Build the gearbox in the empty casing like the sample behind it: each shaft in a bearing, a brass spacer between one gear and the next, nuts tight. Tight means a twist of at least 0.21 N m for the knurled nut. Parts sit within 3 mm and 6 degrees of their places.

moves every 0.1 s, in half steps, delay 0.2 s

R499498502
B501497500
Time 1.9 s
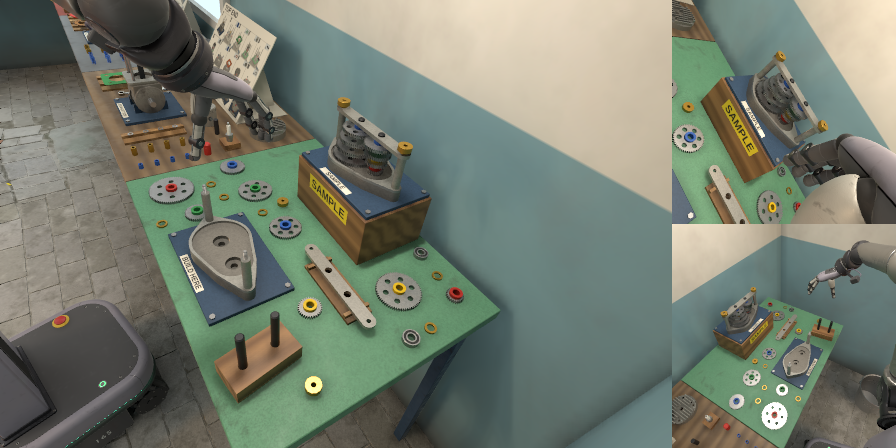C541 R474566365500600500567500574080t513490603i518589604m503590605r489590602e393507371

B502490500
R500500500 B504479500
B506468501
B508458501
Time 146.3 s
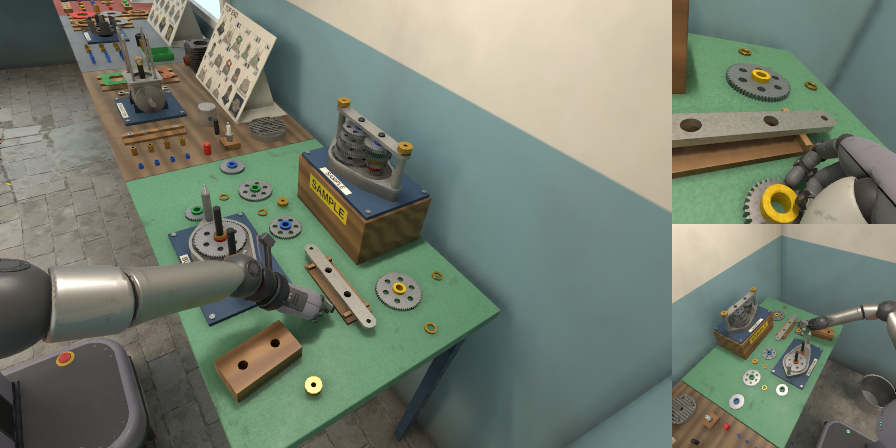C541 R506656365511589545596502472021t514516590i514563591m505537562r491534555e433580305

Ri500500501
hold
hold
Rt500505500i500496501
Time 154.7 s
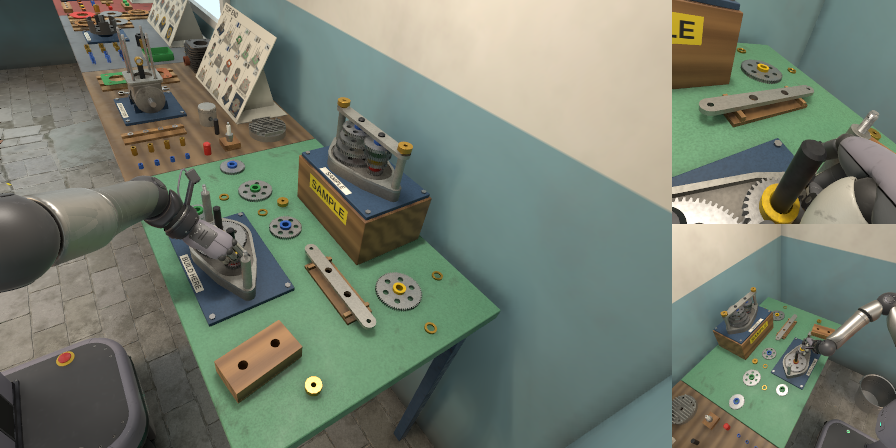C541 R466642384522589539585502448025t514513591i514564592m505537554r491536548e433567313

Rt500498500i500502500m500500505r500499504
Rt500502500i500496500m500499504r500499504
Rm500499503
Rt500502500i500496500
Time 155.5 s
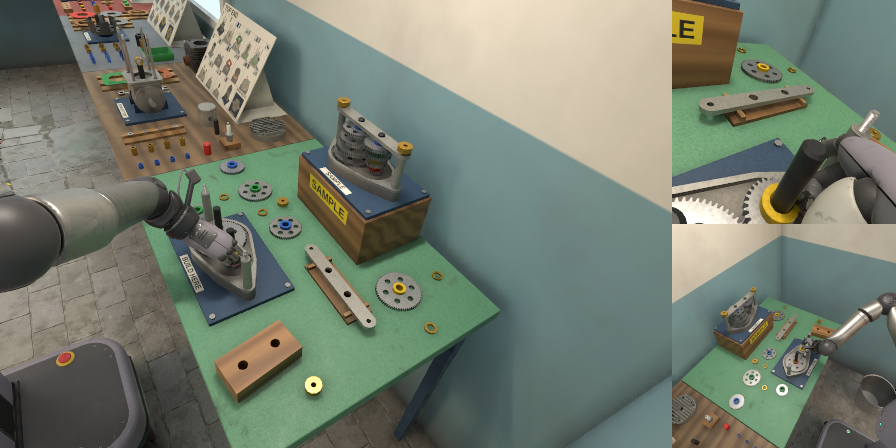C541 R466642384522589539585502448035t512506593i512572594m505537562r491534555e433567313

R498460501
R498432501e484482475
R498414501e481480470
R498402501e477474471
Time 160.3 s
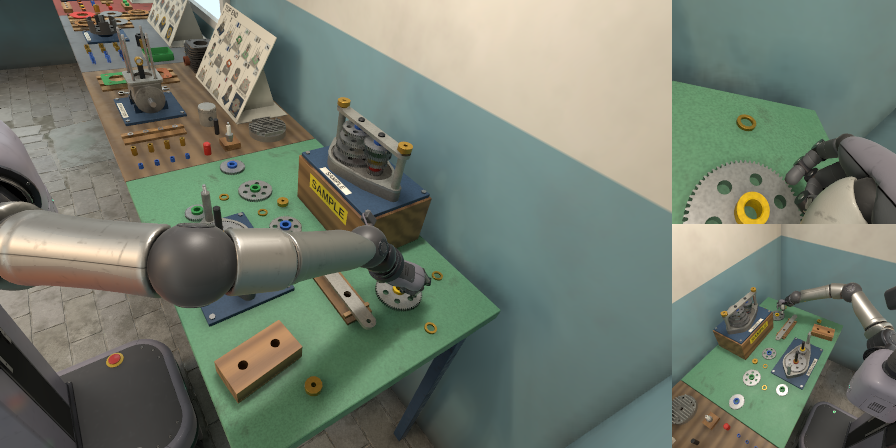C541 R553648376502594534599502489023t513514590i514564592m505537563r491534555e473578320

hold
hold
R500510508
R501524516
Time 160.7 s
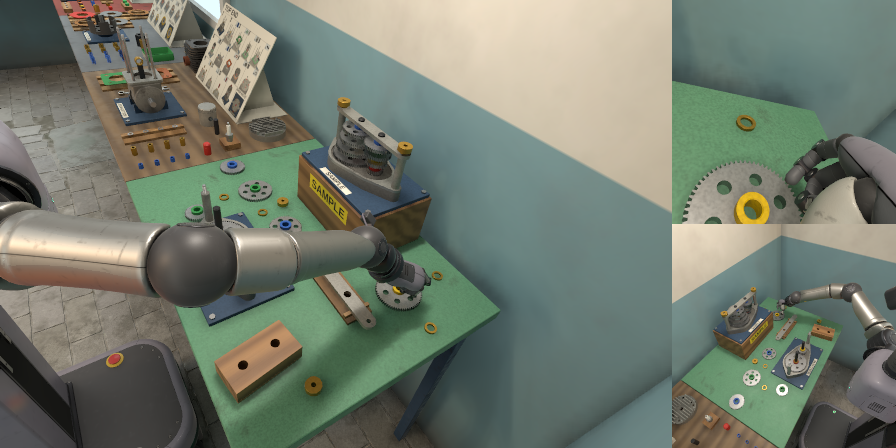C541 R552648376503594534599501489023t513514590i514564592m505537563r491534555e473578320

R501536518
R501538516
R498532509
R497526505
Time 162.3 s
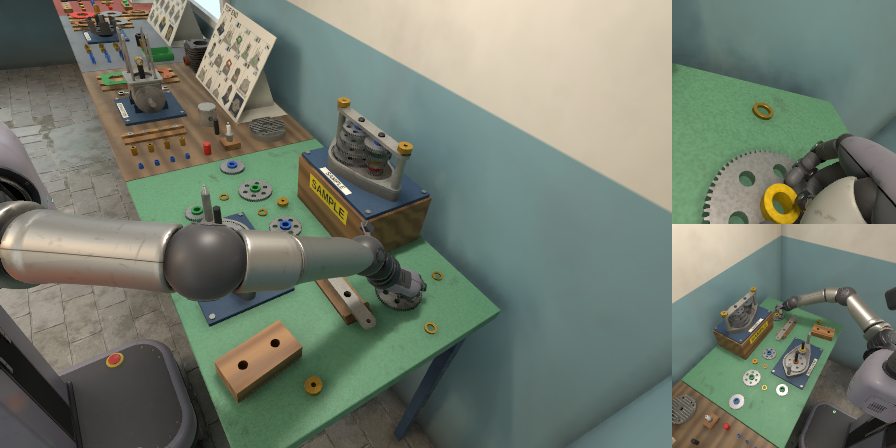C541 R553656379502594535599502489018t514518591i514560591m505537563r491534555e475582325

Rt500503500i501495501
Ri500501500
Rt500499500i500499500
Rt500504498i501494498m500500498r500500499
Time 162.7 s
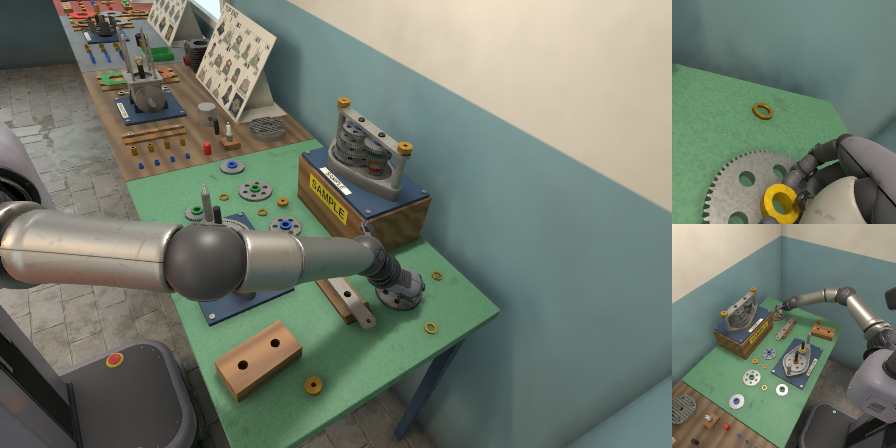C541 R553656379502594535599502489014t514520591i515557592m505537563r491534555e475582325

Rt501509496i502488495m500500497r500500498
Rt501514495i503485493
Ri502486494m500500497r500500498
Rt501514495i502485493m500500497r500500498
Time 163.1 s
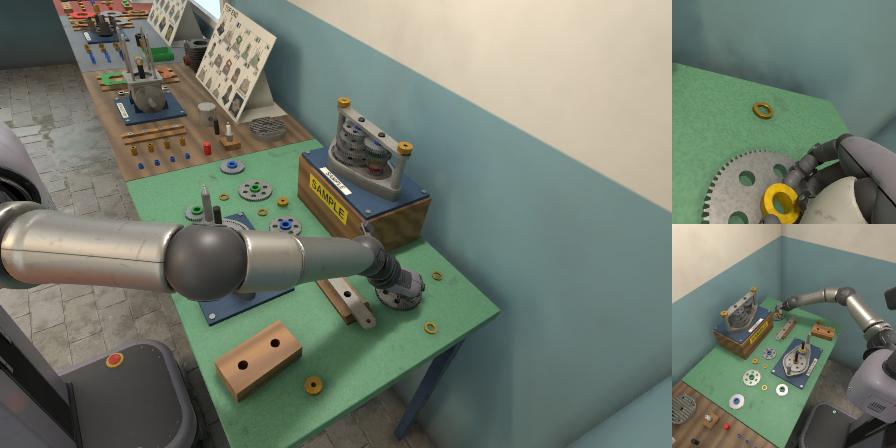C541 R553656379502594535599502489013t514521590i515557591m505537560r491534554e475582325

Rr500500498
R496498499m500500497r500500498
R496492499r500500498
R496484499
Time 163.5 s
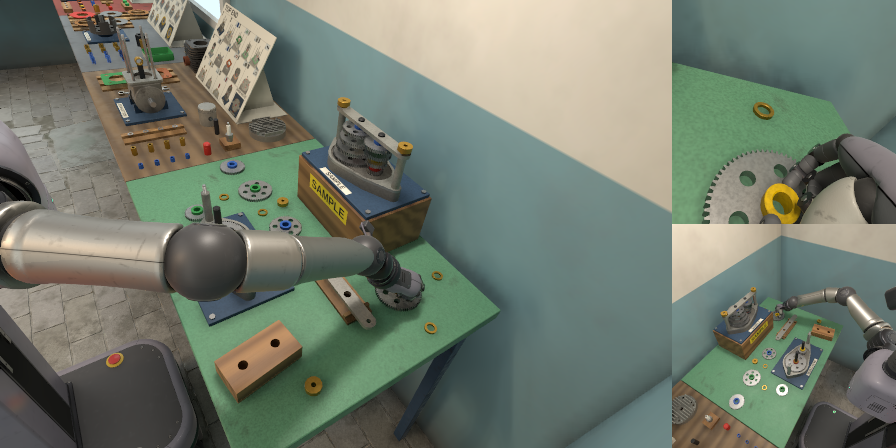C541 R553656379502594535599502489013t514521590i514557591m505537557r491534551e475582325

R496472501t501512495i503486494m500500498r500501498
R496452501t501510496i502488495m500500498r500501498
R494432502t501512495i503487494m500500498
R482416503t501514494i502485492m500501498r500501498
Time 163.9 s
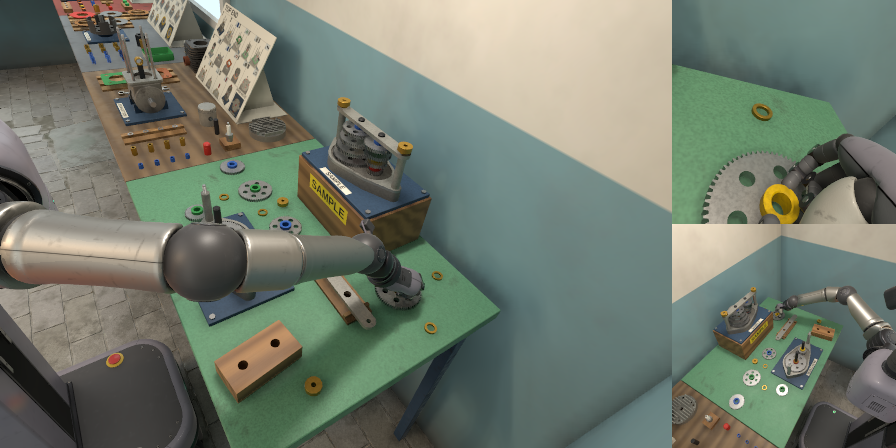C541 R553654379502594534599502489013t514521591i515556592m505537555r491535549e474580324

R464414507
R452426508t502516493i503483491
R453444510t501516493
R462464507
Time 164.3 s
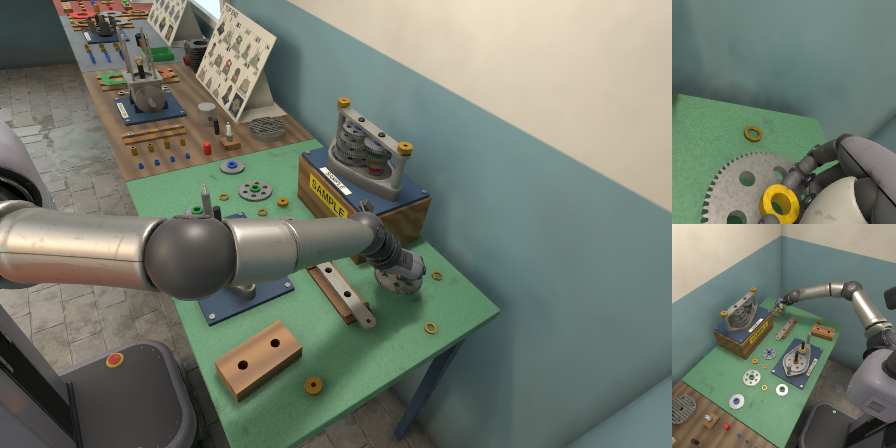C541 R549641380502594535599502489013t515521591i515556592m505538553r491536547e472573319

R478480504
hold
Rt505516493
hold
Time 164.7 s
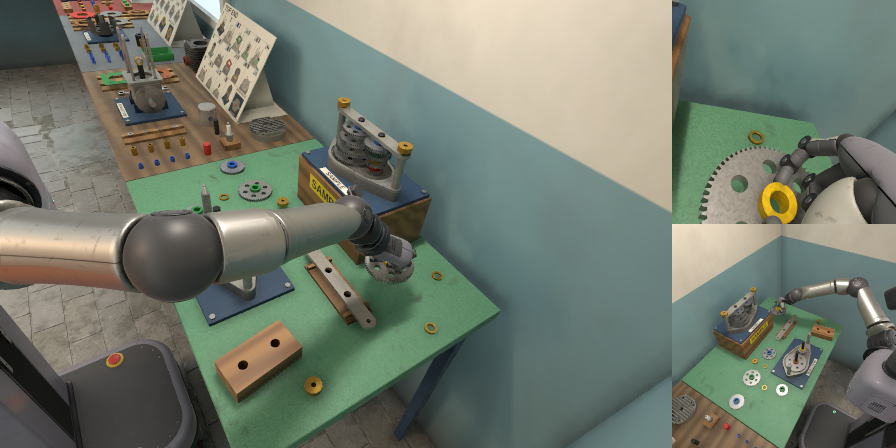C541 R545637381502594534599502489012t512522591i521555593m505538553r491536547e471570316

hold
hold
hold
R496494499t505515493i497483489
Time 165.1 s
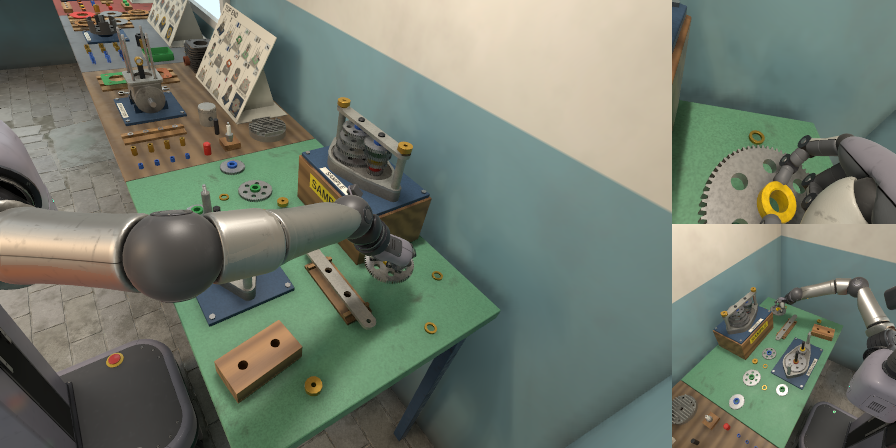C541 R545637381502594534599502489012t513522591i521555593m505538553r491536547e471570316

R494492500
hold
Ri503484491
hold
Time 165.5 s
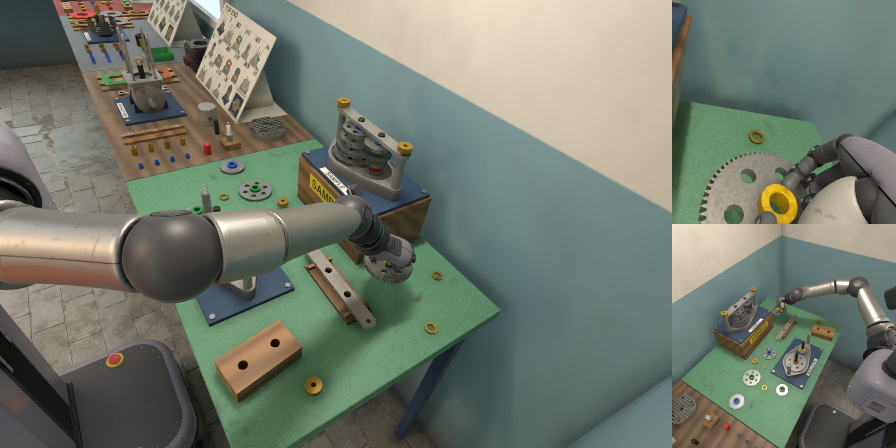C541 R544636381502594535599502489013t518521591i514555592m505538553r491536547e471570316

R498496501
hold
R498482501
R496460501499502498500
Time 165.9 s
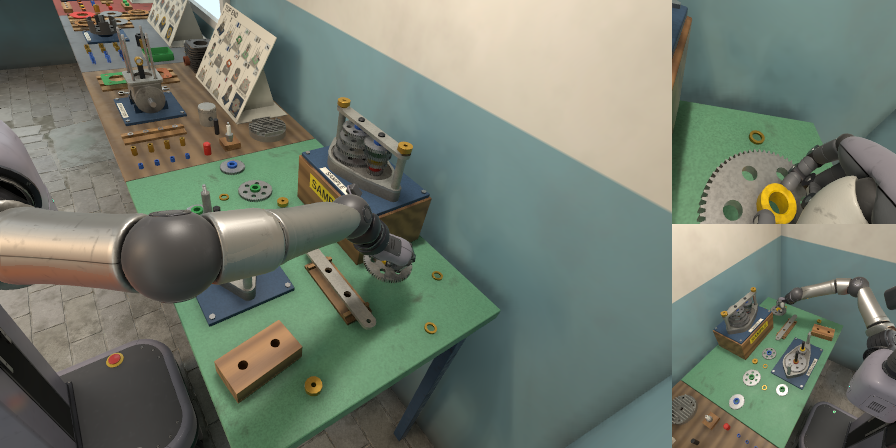C541 R544637381502594534599502489013t518521591i514555592m505538553r491536547e471570316

R496428501499506498500
R494398500498508501500t499516492
R490376501498510501500e484466488
R480368504498512501500e480460489
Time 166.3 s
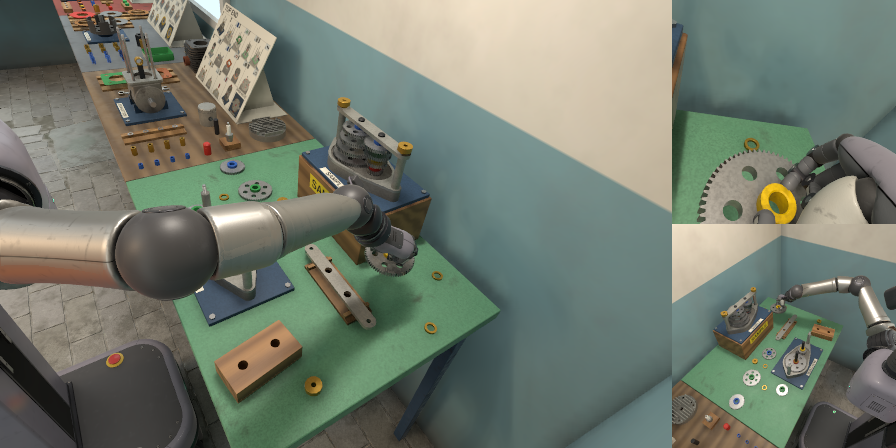C541 R544628381503594534599502486013t518521591i514555592m505538553r491536547e469567315

R457378509500514500500
R427396516499514498500
R398428520499514498500
R380462524498516499500
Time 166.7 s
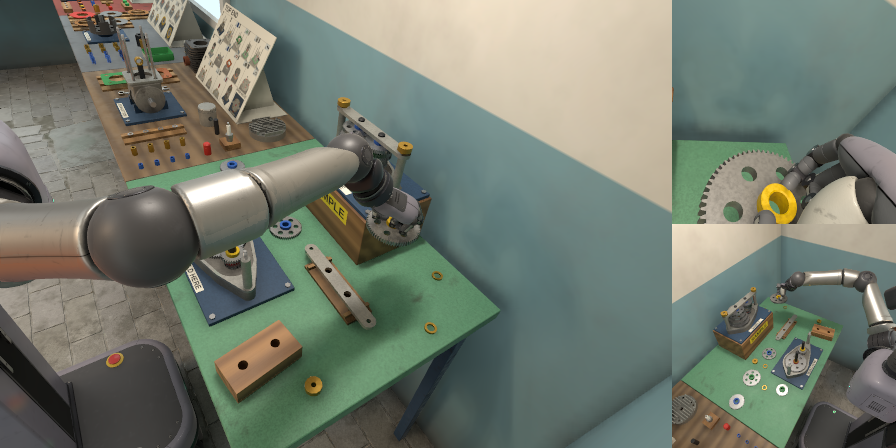C541 R539608382506594534598502479013t518521591i514556592m505538553r491536547e465560313

R370492526498516501500t498516492
R366510528498516501500
R366520528498516501500
R366524526498518501500
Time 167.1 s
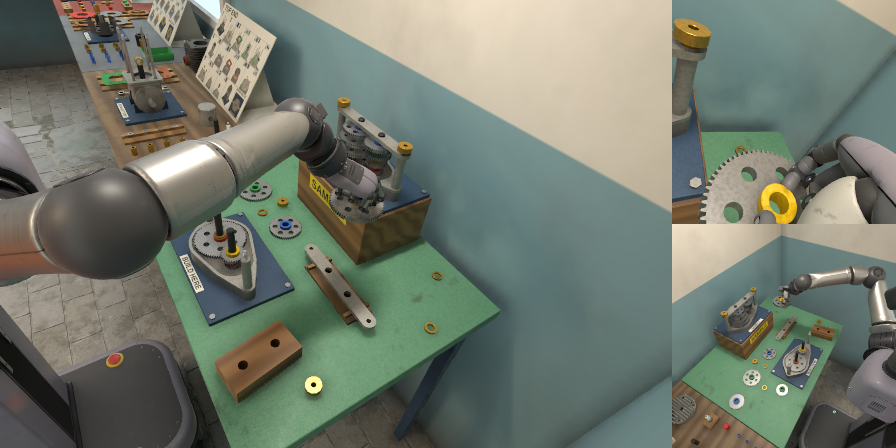C541 R519604386509594532595501470013t517521591i514556592m505538553r491536547e461554310

R366524526498518501500
R366524528498516501500
R364526528498516501500
R364526528498516501500
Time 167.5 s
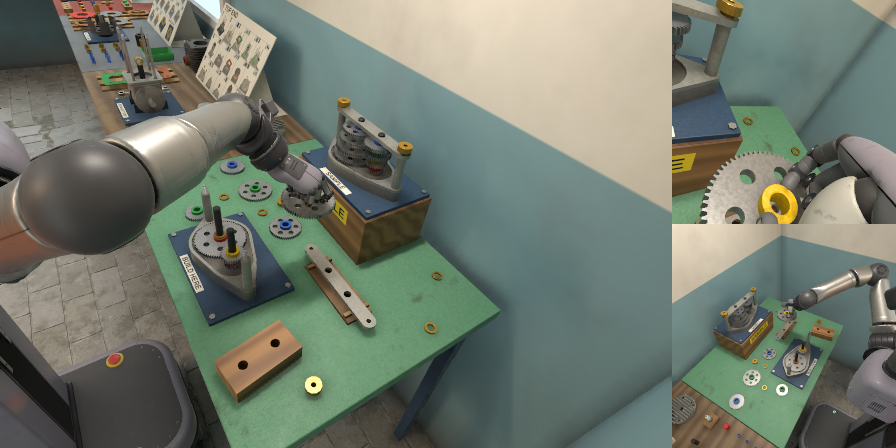C541 R497608390513594530592500461013t516521591i514556593m505538553r491536547e459548313

R366526526500516500500
R366526526500514500500
R374526525498512501500
R385528522498510501500
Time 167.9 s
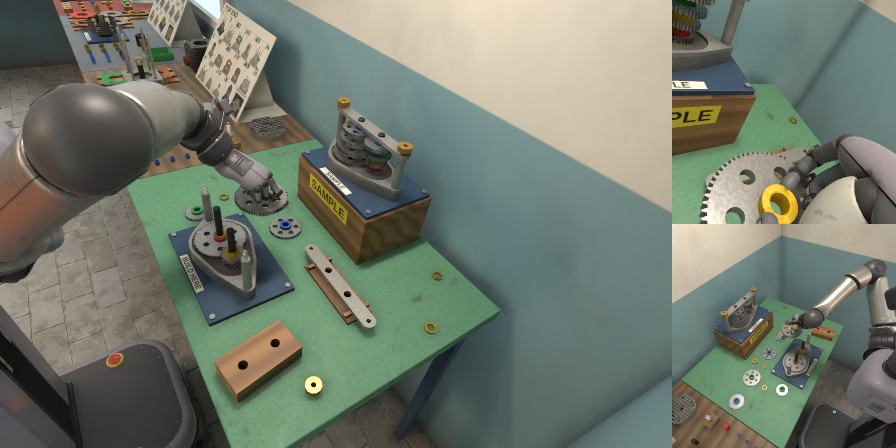C541 R475613395516594529588500453013t516521591i514556593m505538553r491536547e456542325

R410532519499508502500
R435534513e496500564
R461528508501504502500e502506543
hold
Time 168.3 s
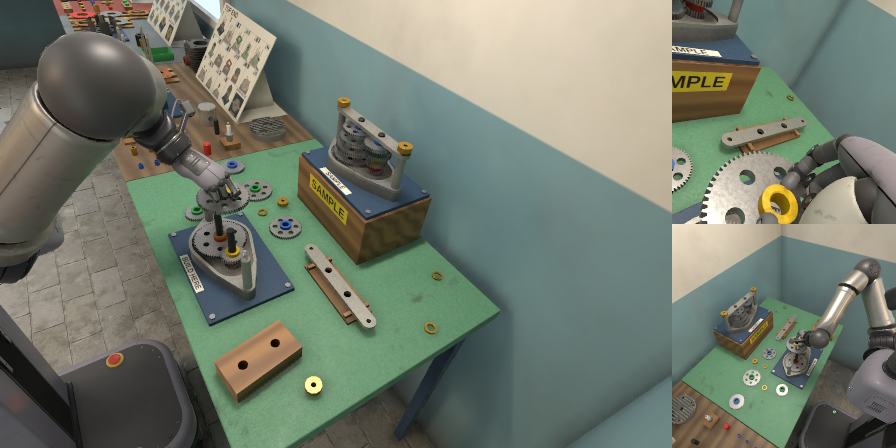C541 R458618398517595528586500448013t516521591i514556593m505538553r491536547e454538339

R492504500
hold
hold
hold
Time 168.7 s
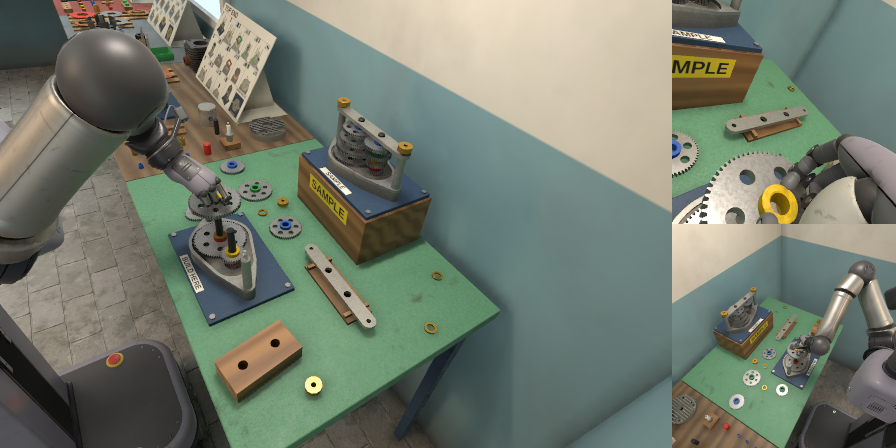C541 R456620398517595528585500447013t516521591i514556593m505538553r491536547e454539342

hold
hold
R498498501t499516493i503483490
R500498500
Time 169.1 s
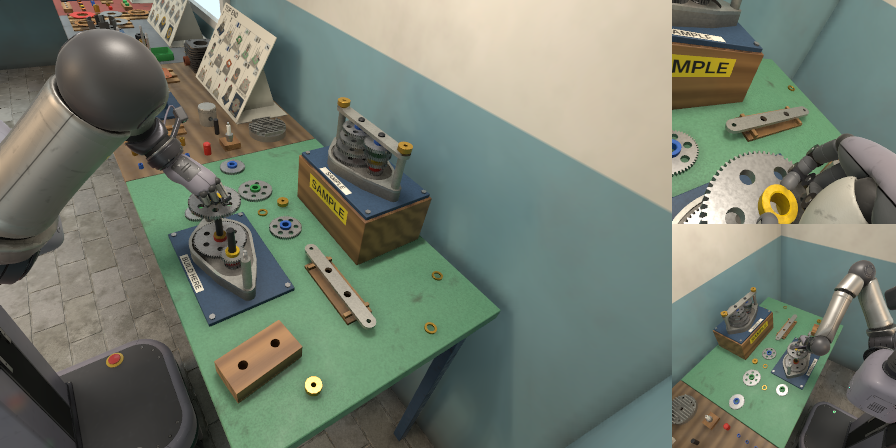C541 R456620398517595528585500447013t516521591i514556593m505538553r491536547e454539342

hold
hold
R498498501t505515493
hold
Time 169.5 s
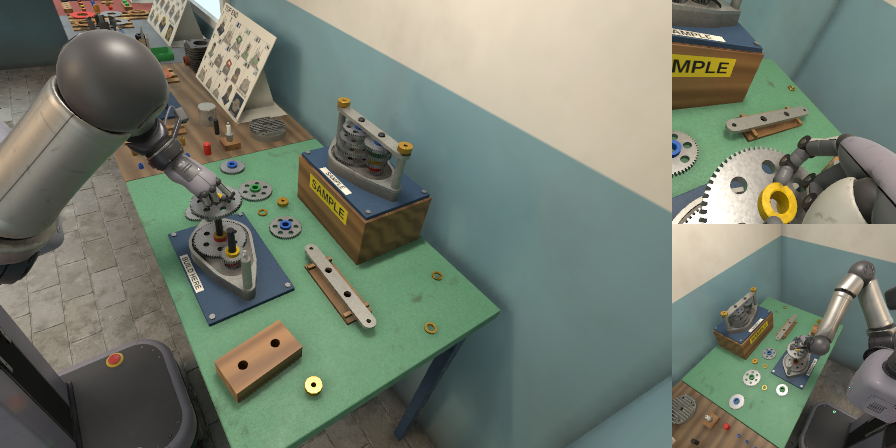C541 R457621398517595528585500447011t510522591i522555593m505538553r491536547e454539342

hold
R497504503493500506500t506515494i496483489
R495512504491498511500
R495518504491498511500t507515493
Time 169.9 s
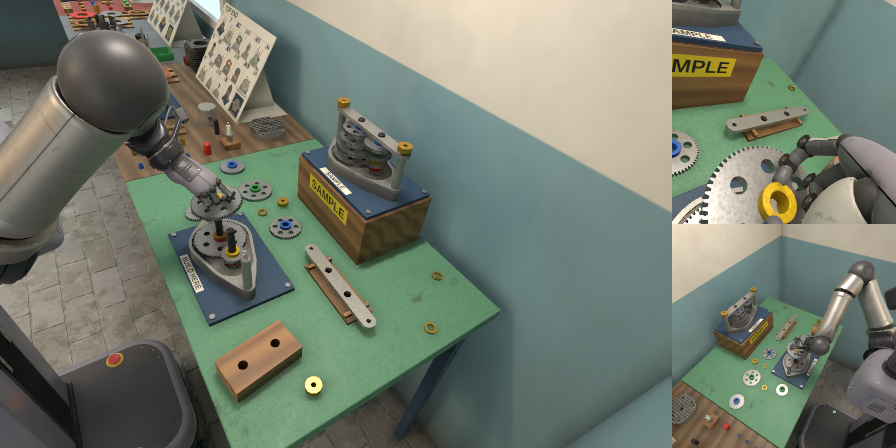C541 R457621398516595527585501447012t512522591i521555593m505538553r491536547e455539342

R496522501
R498534501
R498550501
R498566501
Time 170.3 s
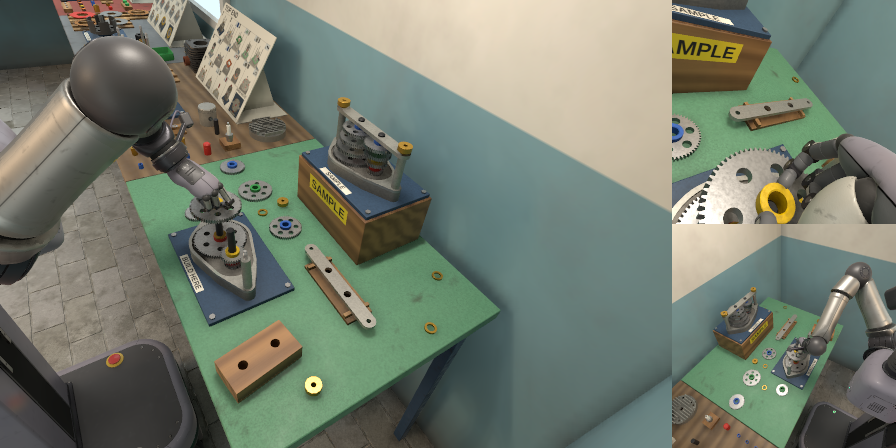C541 R456625399511597523585503448013t517521592i518555593m505538553r491536547e456542344

R498576501
R498570501
R498556499
R498532499
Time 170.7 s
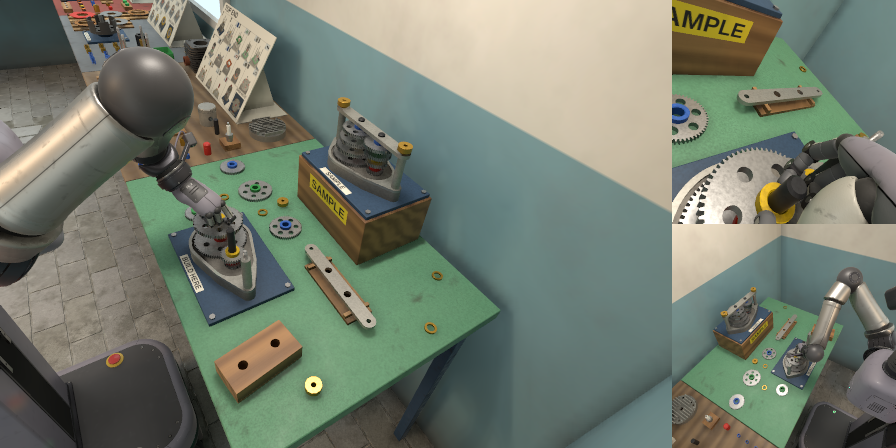C541 R456638399511597523585503448013t518521592i518555593m505538553r491536547e458547352

hold
hold
hold
R498500501
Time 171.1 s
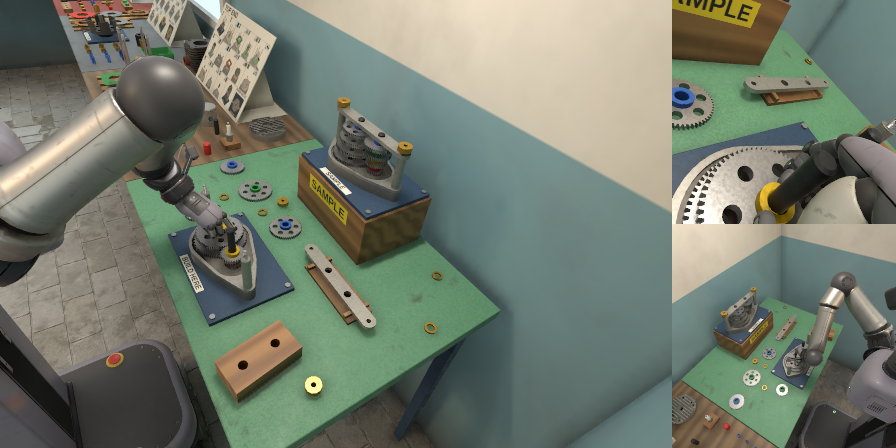C541 R456642399511597524585503448013t518521592i518555592m505538553r491536547e459549355

hold
R498502501t500508497i499491495
Rt500501500i500499500
Rt500498500i500501500
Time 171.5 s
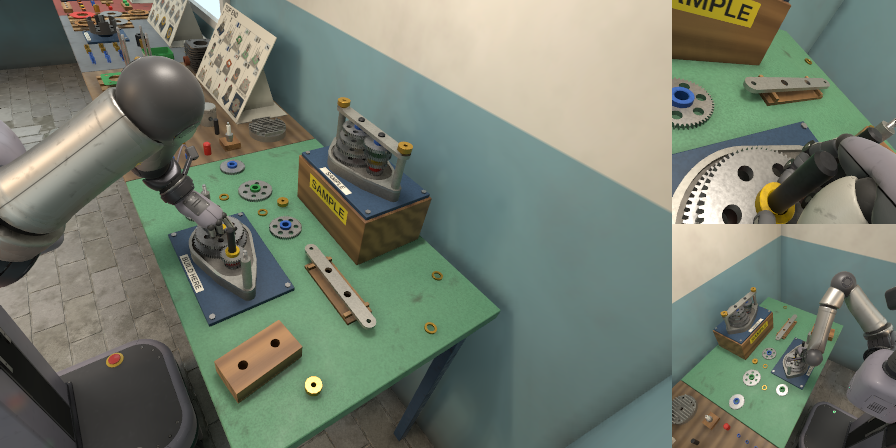C541 R456642399511597523585502448013t518521592i517555592m505538553r491536547e459549355

Rt500497500i501503500
Rt500496500i501504500
Rt498493499i499509500m500499502r500499502
Rt496493499i498509500m500499506r500499504
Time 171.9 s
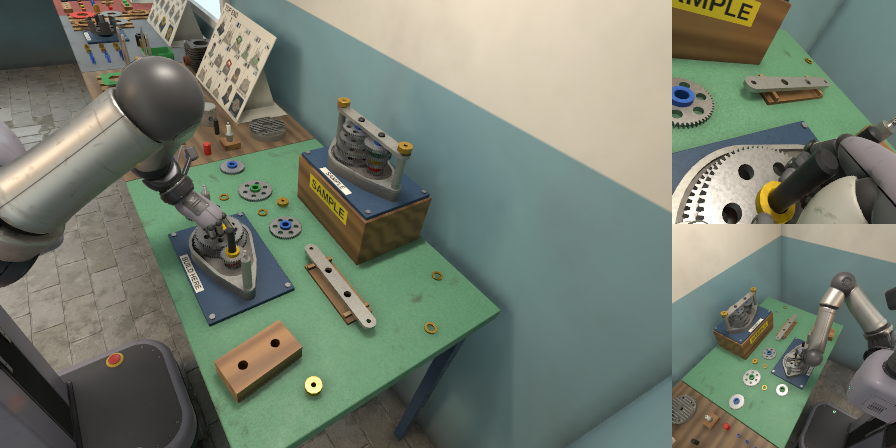C541 R456642398511597523585503448017t518518592i518558592m505538553r491536547e459549355

Rt495495499i497508500m500498506r500499504
Rt497500500i496506500m500499506r500499505
Rt499502500i496504500m500500504r500499504
Rt499501500i497501500m500501503r500499504
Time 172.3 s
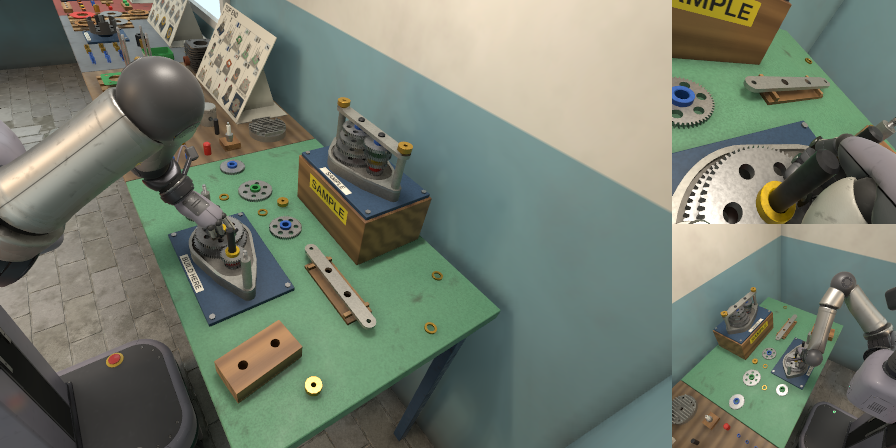C541 R456642399511597523585503448026t514512591i515566591m505536559r491535551e459549355

Rt500505499i500493499m500501501r500500501
Rt500509498i502488497m500500498r500500498
Rt501512497i502486496
Rt500498500i499503501m500500501r500500502
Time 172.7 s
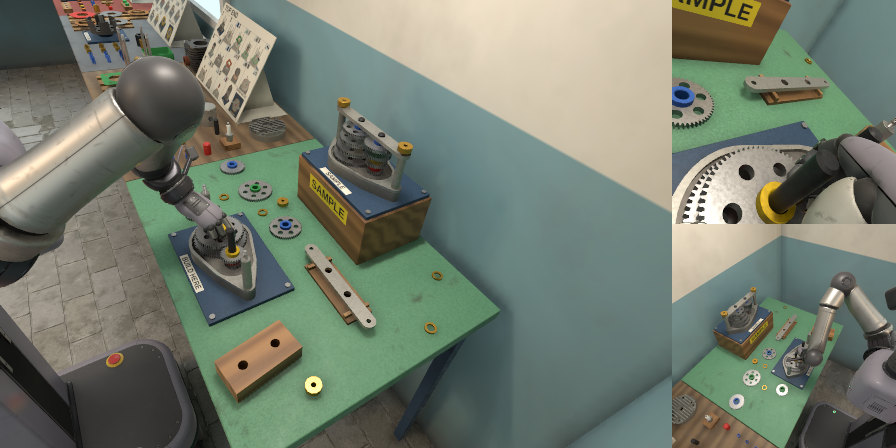C541 R456642398511597523585503448020t513517590i514561590m505537561r491534554e459549355

Rt500494501
Rt500493501i498509503
Rt500496501i499504501
R498496501t500499500m500500501
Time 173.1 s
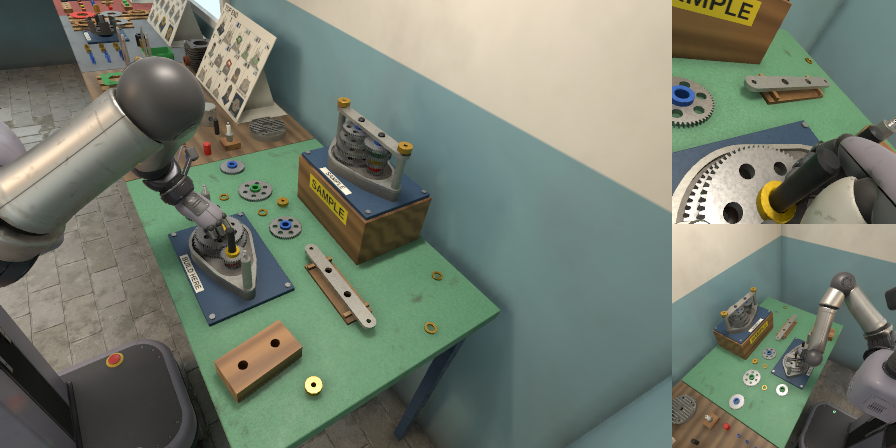C541 R456642398511597523585503448022t513515590i514563591m505537562r491534556e459549355

R498478501i500502501
R498452501t500501500
R498416501i500499500
R500390500
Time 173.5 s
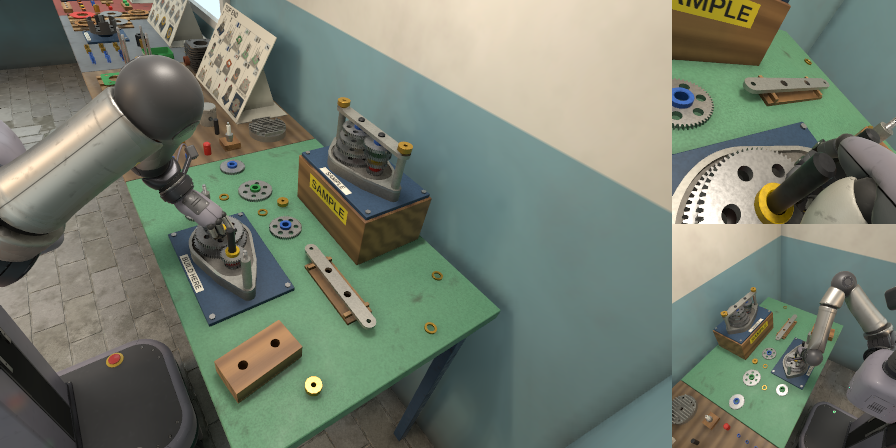C541 R456639399511597523585503448024t514514590i513565592m505537563r491534556e459547353

R504376499
R513374496
R541394484
R570424470502498499500
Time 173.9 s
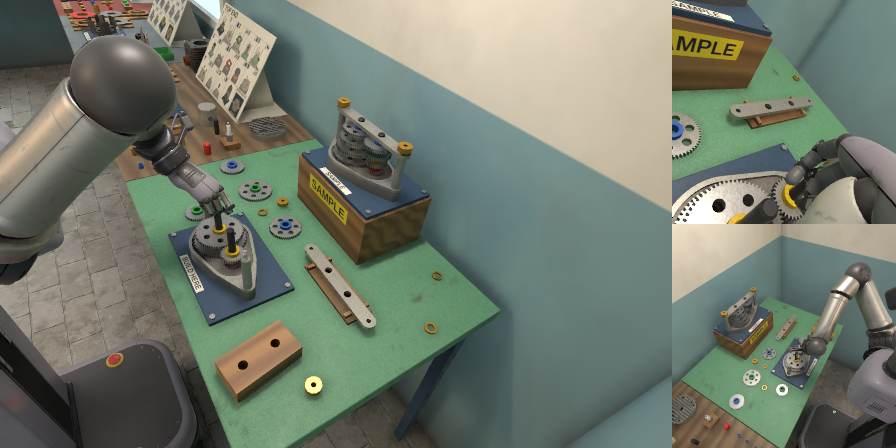C541 R457620398511597524585503448023t514514590i513564592m505537563r491534556e455539341

R599466460501498498500
R611502454501498498500e529544414
R617526452501498498500
R617538452501498498500
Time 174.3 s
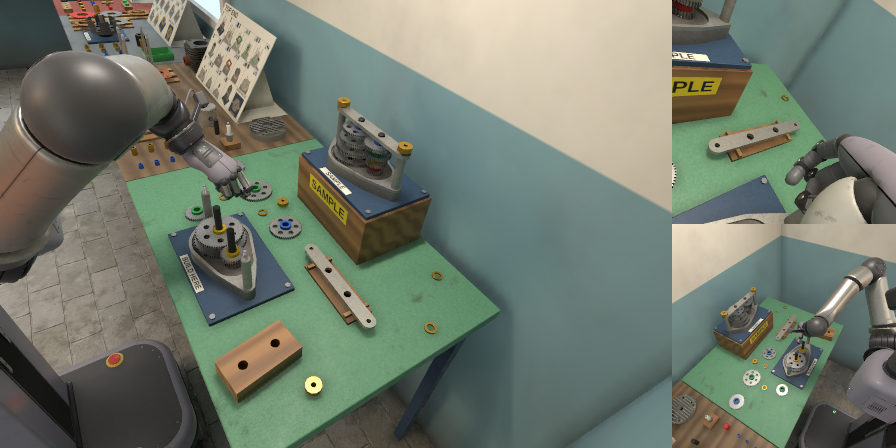C541 R471611392511596525586503449023t514515590i513564592m505537563r491534556e456541325

R617540452501498498500
R615540453501498498500
R617540452503496495500
R617540452
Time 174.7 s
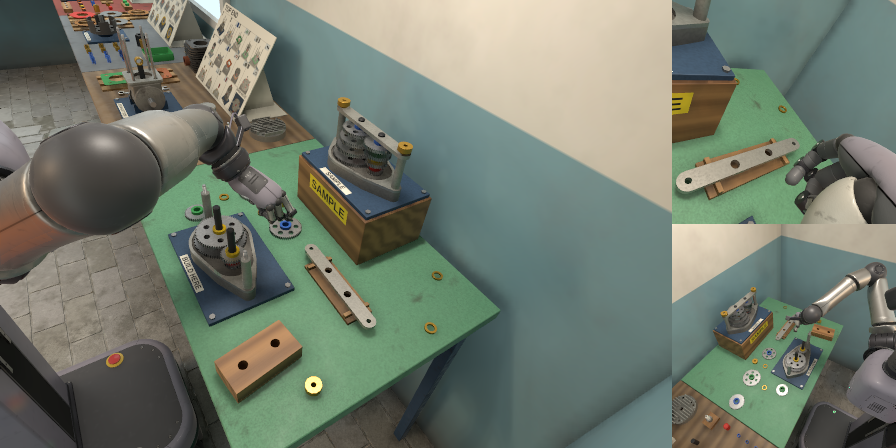C541 R491617384511596526587503450023t514515590i513564592m505537563r491534556e460551314

R617540452
R617540452501498498500
R617540452503498497500
R617540452503496497500
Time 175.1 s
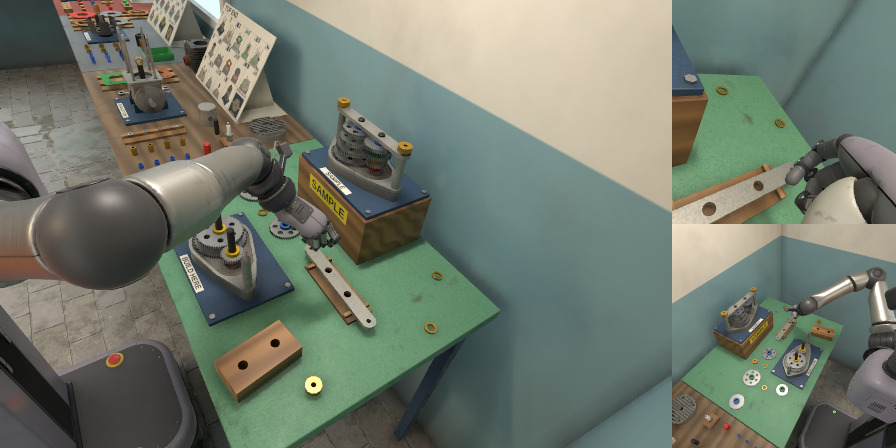C541 R511624376512596527588503452023t514515590i513564592m505537563r491534556e463558308

R617538452
R617540452501498496500
R617538452503498495500
R618538454
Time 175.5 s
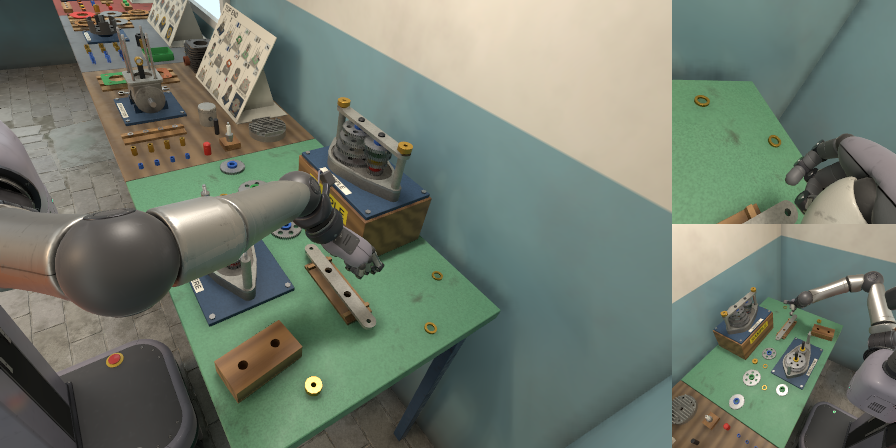C541 R531631368512595529588503453023t514515590i513564592m505537563r491534556e465564307

R618538454503498497500
R616540455
R609550459501496498500
R593558464
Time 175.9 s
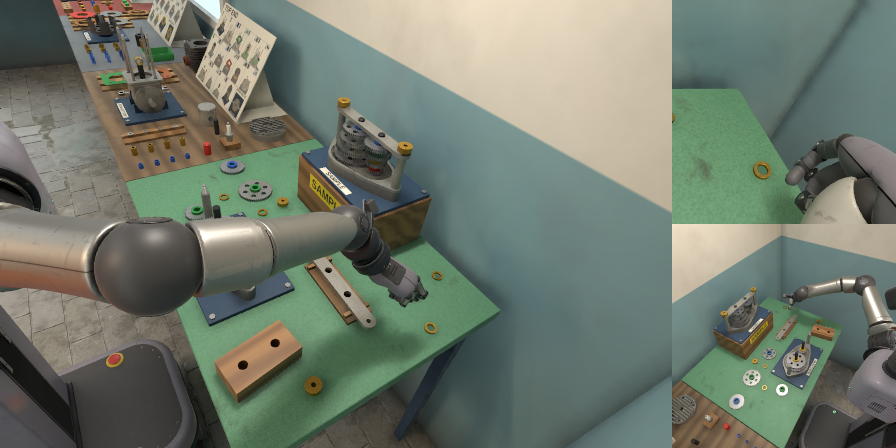C541 R551638360513595530589502454023t514515590i513564592m505537563r491534556e469570312

R566558476503498495500
R538550489
R516534497
hold
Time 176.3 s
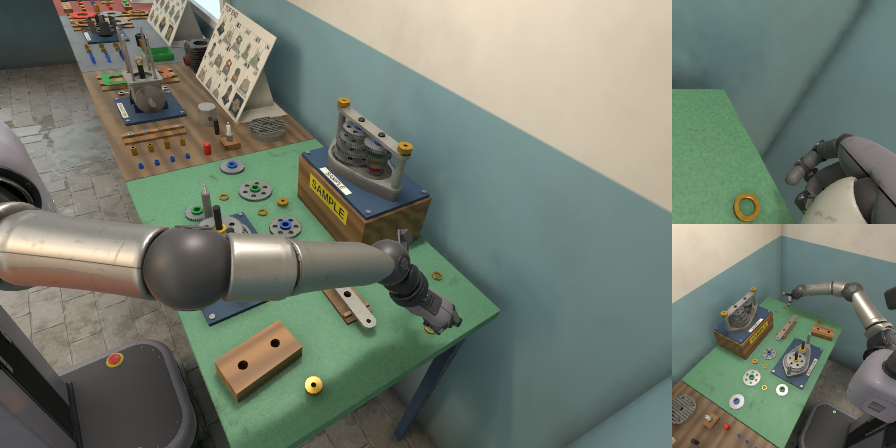C541 R564648354513594531590502456023t514515590i513564592m505537563r491534556e473579320

R501504502
R498500501500500500500
R498498501
hold
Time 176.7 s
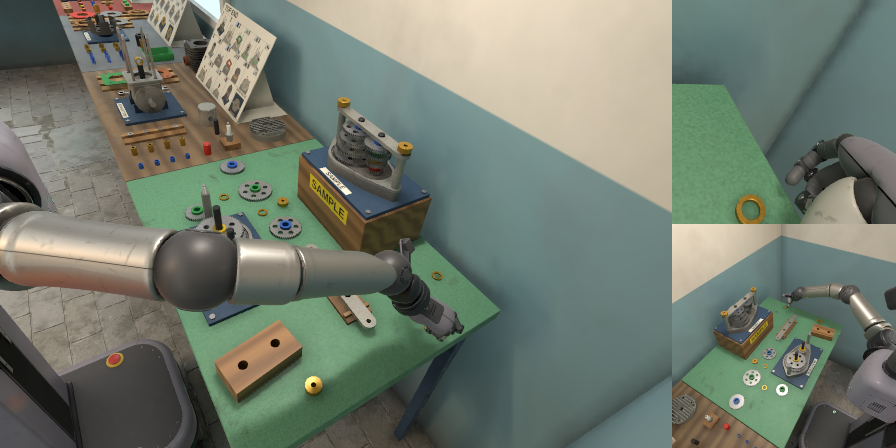C541 R565650355514594531590501456023t514515590i513564592m505537563r491534556e474581321

hold
R503510510
R507524517
R508534519
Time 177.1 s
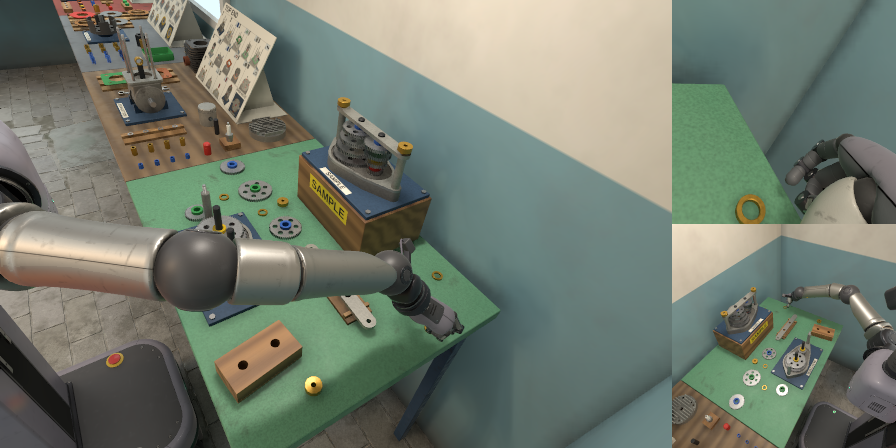C541 R565650355514594531590502456023t514515590i513564592m505537563r491534556e474581321

R507538515
R502532508
R499526504
hold
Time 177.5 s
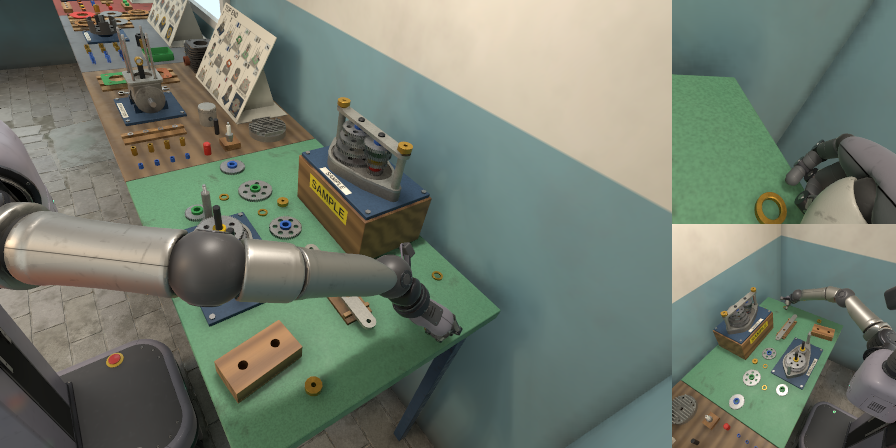C541 R567656357514594531590502456023t514515590i513564592m505537563r491534556e475586326

hold
hold
Rt500503500i500496500
Rt500504500i500495500
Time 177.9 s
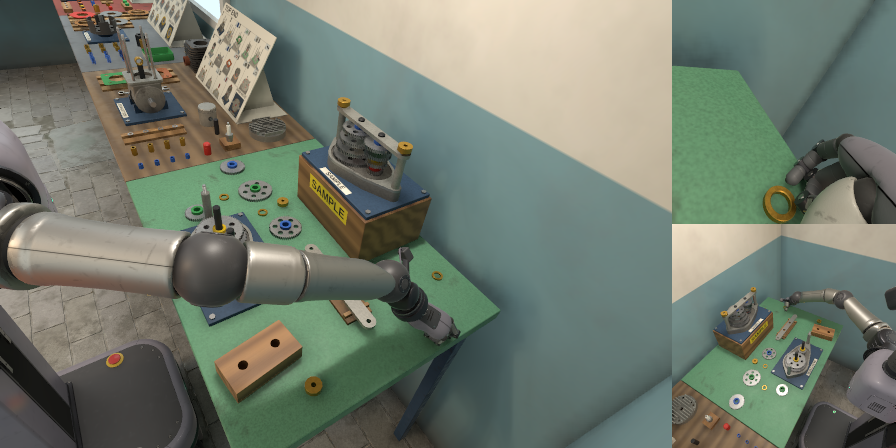C541 R567658357514594531590501456023t514515590i513564591m505537563r491534556e475587327

hold
Rt500503500i500495500
Ri500496500
Rt500502500i500496500
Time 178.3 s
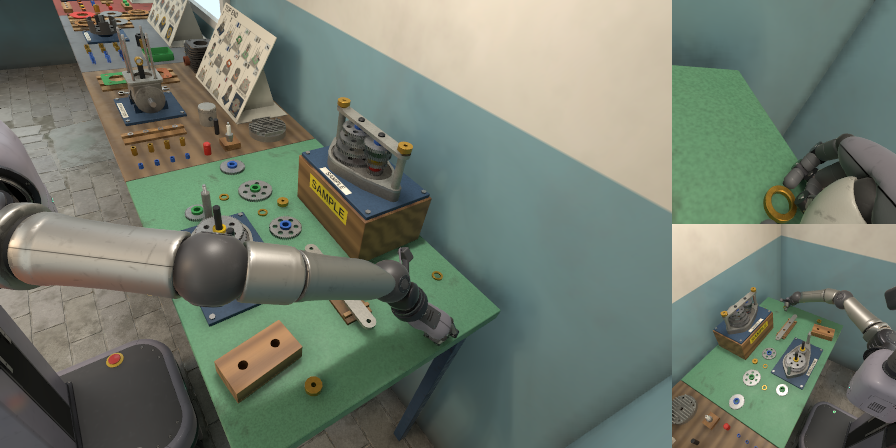C541 R567658358514594531590501456017t514518590i514559591m505537563r491534556e475587327

Rt501503500i501496500
Rt501504500i501496500
Ri500496500
Rt500501500i500499500m500500499r500500499
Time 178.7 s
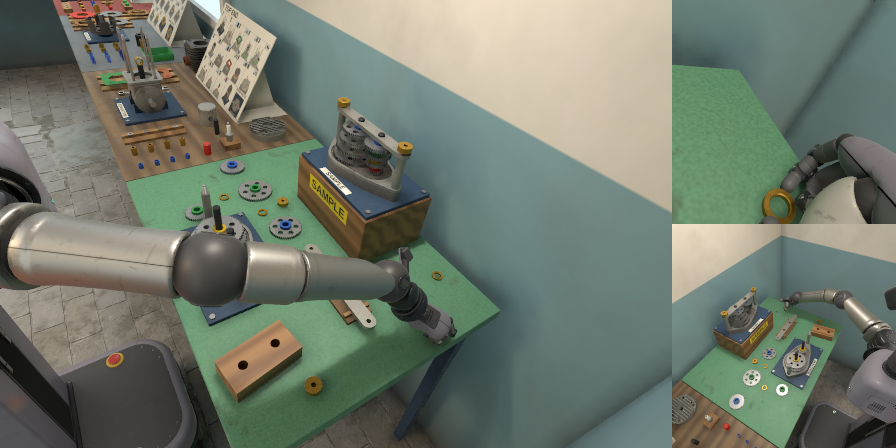C541 R567658358514594531590502456012t514521590i515555591m505537563r491534556e475587327

Rt499502499i500497499m500500497r500500497
hold
Rt500504498i501495498m500500497
Rm500500497r500500498
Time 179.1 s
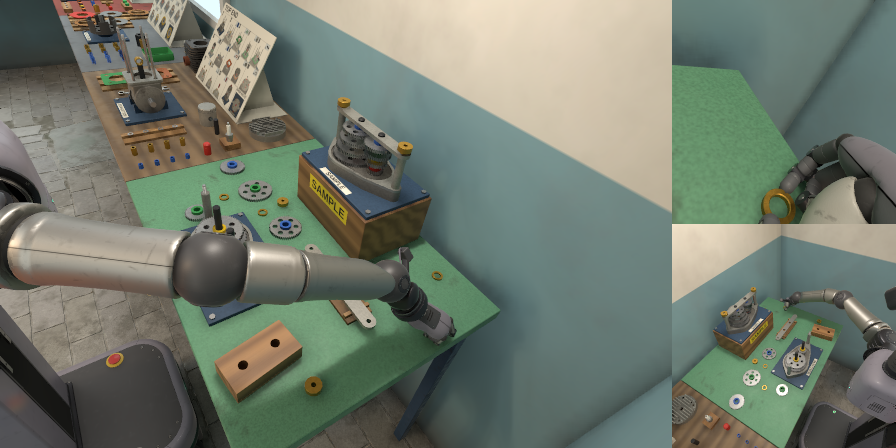C541 R567658358514594531590502456011t514521591i515554592m505537560r491534554e475587327

Rt500503499i501496499r500500498
R498494501m500500497r500500498
R498486501i500495498r500500498
R498476501m500500498r500500498
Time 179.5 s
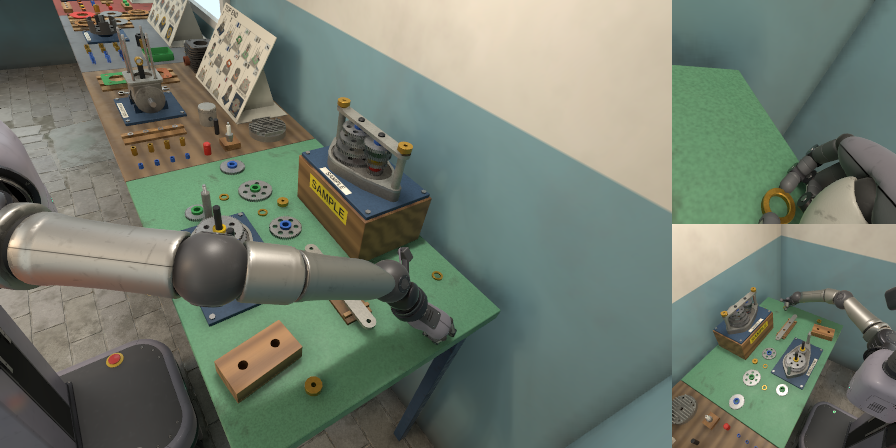C541 R567658357514594531590502456011t515522591i515555592m505537557r491534551e475587327

R498462501t499501499i500496498r500501498
R494444502r500501500
R490428503m500500501
R476422509
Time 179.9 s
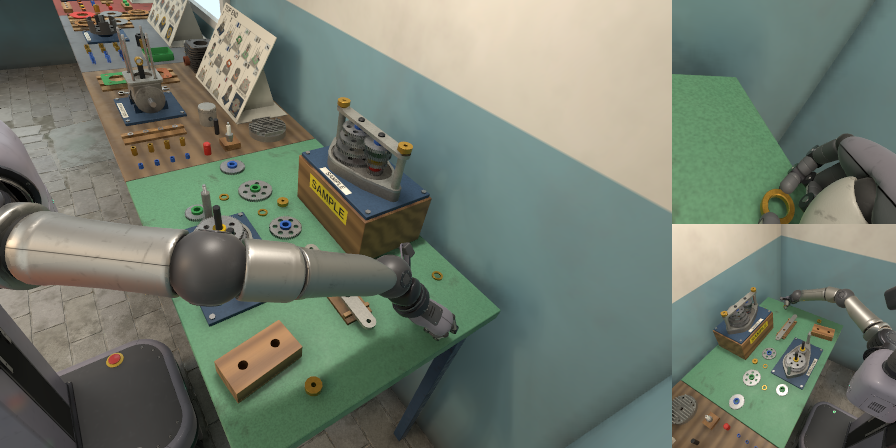C541 R567653358514594531590502456011t514522591i515554592m505537555r491535549e475584325

R460426514
R455442516
R458458515
R474476510
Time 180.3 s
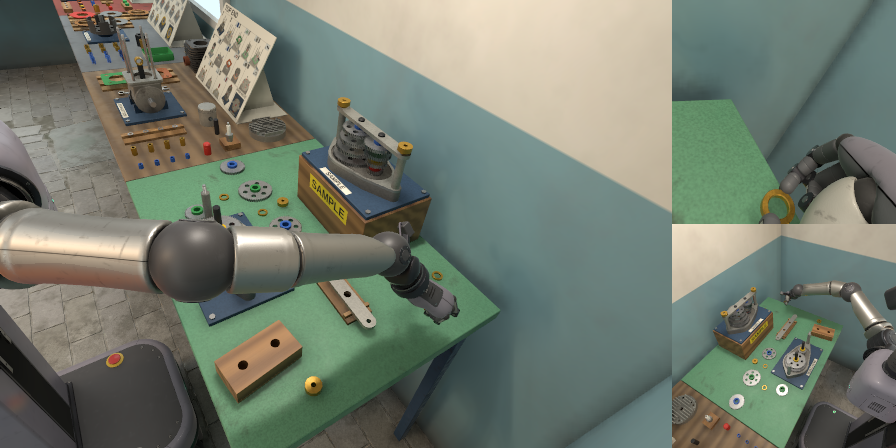C541 R562641359514594531590501456011t514522591i515554592m505537556r491535550e473575319

hold
hold
R496498501
hold
